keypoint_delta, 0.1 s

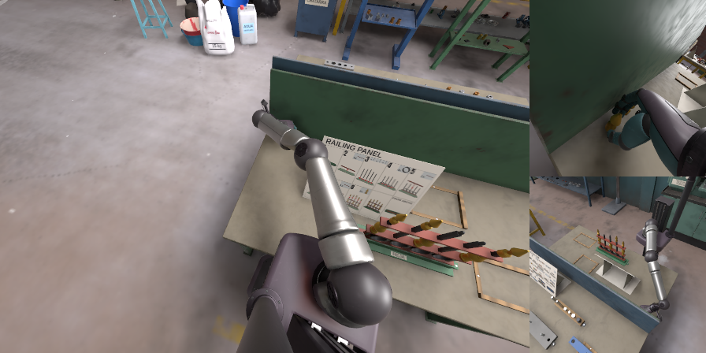R 113 797 690, 10 96 26, 98 -14 13, 31, tips 15 24 124, 24 70 125, 7 70 125, -10 40 66, -22 39 60. Base. Head 25 62. Camera 833, 0 88 47, 100 0 0

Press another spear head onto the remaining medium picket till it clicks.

R501506500504498502495500501t500500500i500499500m500499500r500500500l500500500 B500500500
